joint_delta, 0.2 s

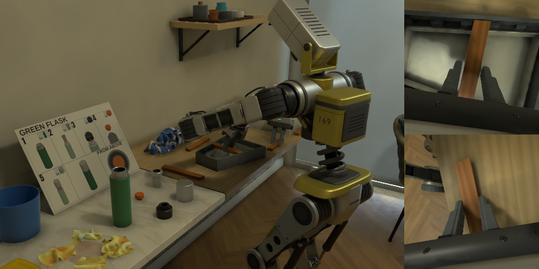R joints 67 59 -88 103 -83 66 -71, 387 -203 798, -13 38 -91, 95 32 0, 25. L joints 63 30 -84 120 -138 96 94, 406 79 835, 41 6 -91, 14 -99 0, 33. Torso joints 375. Base. Camera -852 1203 1491, 74 -58 -34, -62 -79 0

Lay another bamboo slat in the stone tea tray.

R502501501502501502502475 L502500502502503502500507 B500500500
